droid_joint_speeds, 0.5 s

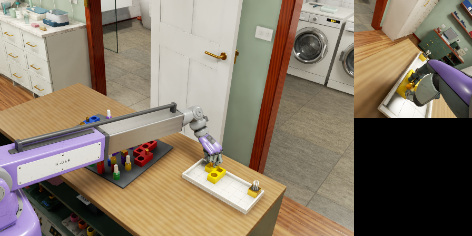R joints -6 81 334 -37 -79 85, 888 -15 57, -5 0 -100, 29 -96 -1, 22, tips 15 30 122, 24 66 123, 6 67 123, -9 30 71, -18 30 63. Torso joints 702. Base. Camera 9 -814 982, 55 66 -52, 78 -62 5

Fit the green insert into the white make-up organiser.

[0.00, 0.01, 0.000, 0.00, 0.00, 0.00, 0.77, 0.000, 0.000, 0.000, 0.000, 0.000, 0.000, 0.000, 0.000, 0.000, 0.000, 0.002, 0.013, -0.001, 0.003, 0.011, 0.000, 0.000, 0.000, 0.000]
